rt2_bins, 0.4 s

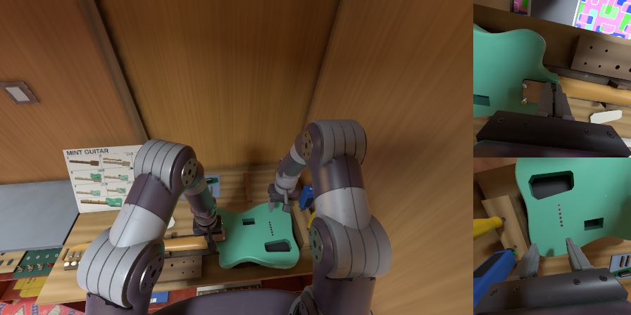R 436 -217 161, 1 0 -100, 0 100 0, 54. L 368 54 96, 0 0 -100, 0 100 0, 8. Base. Camera 24 -9 845, 71 -7 -70, -10 -99 0

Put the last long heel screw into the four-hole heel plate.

0 128 128 128 128 128 128 109 128 128 128 128 128 128 185 128 128 128
